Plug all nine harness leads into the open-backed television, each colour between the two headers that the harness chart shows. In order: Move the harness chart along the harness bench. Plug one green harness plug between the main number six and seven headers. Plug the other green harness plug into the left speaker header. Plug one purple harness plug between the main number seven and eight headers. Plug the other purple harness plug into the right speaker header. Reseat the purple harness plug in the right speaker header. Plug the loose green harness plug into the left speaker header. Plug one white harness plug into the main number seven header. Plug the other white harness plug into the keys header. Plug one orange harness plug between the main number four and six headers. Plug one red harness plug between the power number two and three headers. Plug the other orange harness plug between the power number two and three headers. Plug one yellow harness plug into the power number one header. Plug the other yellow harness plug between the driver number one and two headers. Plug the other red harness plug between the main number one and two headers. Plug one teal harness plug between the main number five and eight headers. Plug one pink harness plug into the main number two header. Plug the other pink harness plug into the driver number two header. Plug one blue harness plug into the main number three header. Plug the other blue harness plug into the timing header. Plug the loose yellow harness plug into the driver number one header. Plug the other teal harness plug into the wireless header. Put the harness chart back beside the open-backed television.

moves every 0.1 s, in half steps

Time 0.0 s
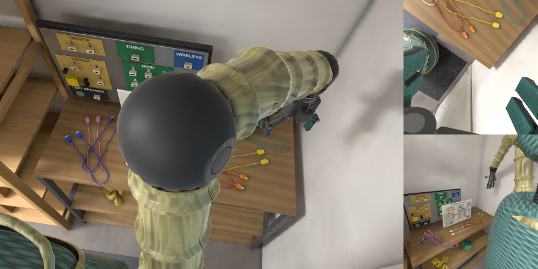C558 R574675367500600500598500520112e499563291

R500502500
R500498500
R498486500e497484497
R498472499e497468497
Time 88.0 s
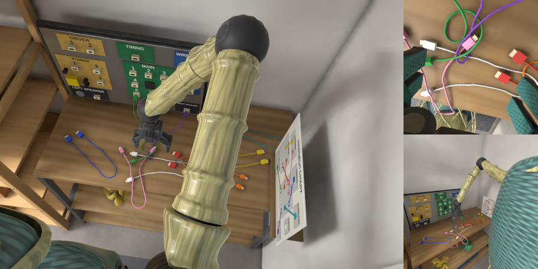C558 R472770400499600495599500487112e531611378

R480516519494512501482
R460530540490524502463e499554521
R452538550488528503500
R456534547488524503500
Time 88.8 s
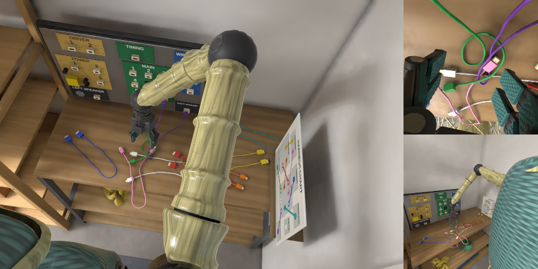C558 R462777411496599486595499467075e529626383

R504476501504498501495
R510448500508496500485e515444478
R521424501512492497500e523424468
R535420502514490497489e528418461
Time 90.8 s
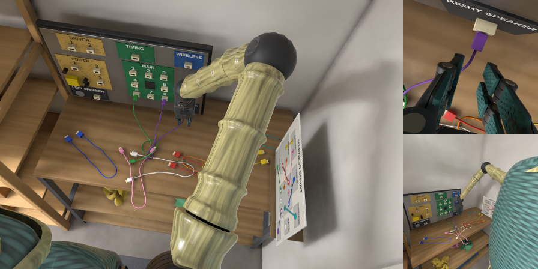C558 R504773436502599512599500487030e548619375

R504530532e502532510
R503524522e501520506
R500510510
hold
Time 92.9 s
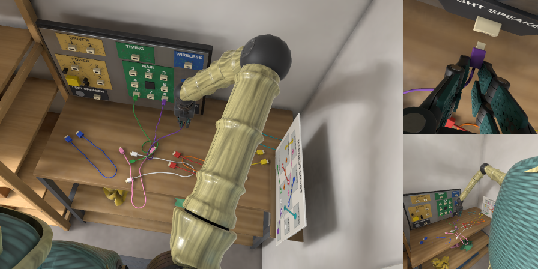C558 R504777436502599512599500487015e546622377

R483466465496500501500e512464483
R471446449494500499500e513450476
R459436440492500500500
R439442451490500500500
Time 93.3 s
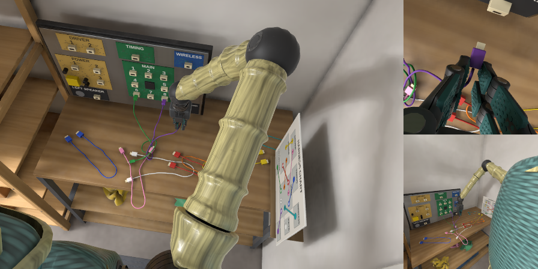C558 R500768428501600509599500487015e547612373

R420456468488500501500e481472496
R404468484488500501500e467488508
R394476494490500502500e453500517
R387478500490500502500e445504521
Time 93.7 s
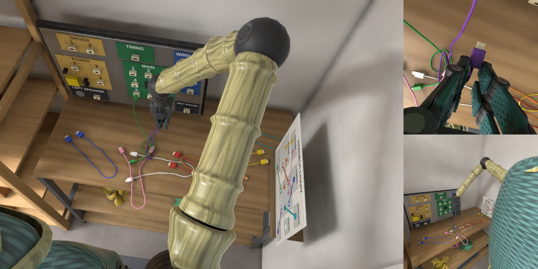C558 R479758422501600501599499487015e539609374

R387478498490500502500e443504520
R388478498490500502500e443504518
R395482492490500502500e444504515
R403484482490500502500e449502512
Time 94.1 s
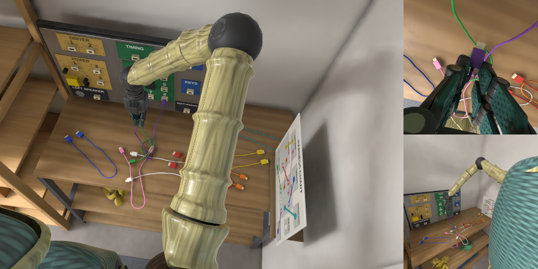C558 R458754421500600494599499487015e526611379

R414488467490500502500e457500508
R429494451493500504500e466496504
R443500435492500502500e474492502
R456504418490500502500e481488498
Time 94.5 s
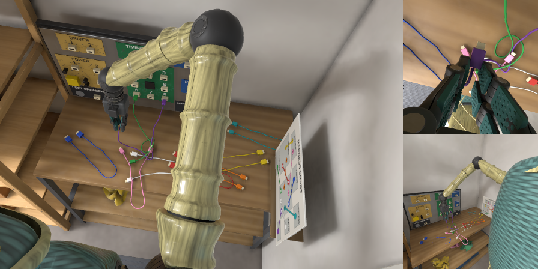C558 R439751411499599487599499487015e517611380

R469508403490500502500e486486495
R477512393490500502500e488484495
R483512393490500502500e488484495
R495510400490500502500e494482493
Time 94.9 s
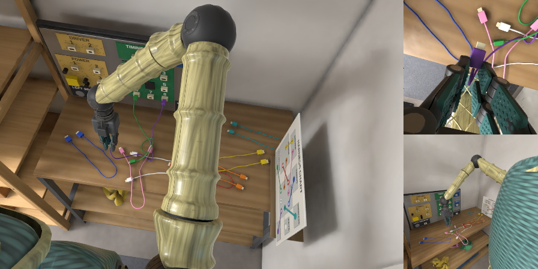C558 R434753389497598481599500487015e512608380

R511510407492500500500e504484493
R532508416494500499500
R548508427494500501500
R569504436e549476482
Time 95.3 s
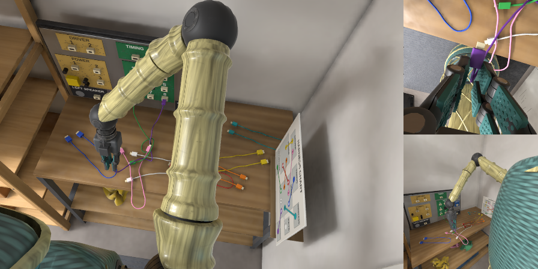C558 R440755370497597477599500487015e514604378

R586502447e562476477
R597502460e570476473
R604500471e579476469
R605500483e587480467
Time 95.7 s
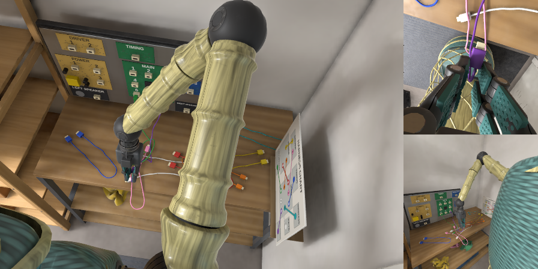C558 R460755361496597476599501487015e528599373

R605498493e594486461
R606496506e602490455
R608496515e605494450
R611496525e606498446
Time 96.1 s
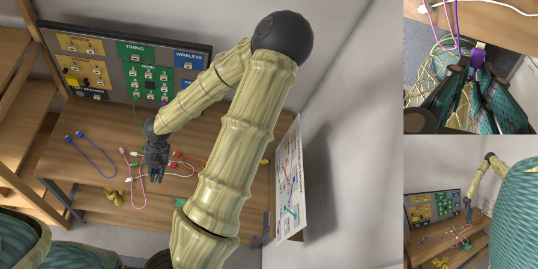C558 R483754362496597476599501487015e550598364

R605496528e600500443
R586496525e577500451
R562496520e552498461
R531498511e525496478
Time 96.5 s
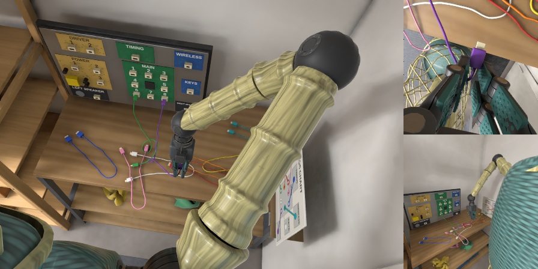C558 R502752367496597476599501487015e568599354

R509500504
R500502502500500498500
R498502500
hold
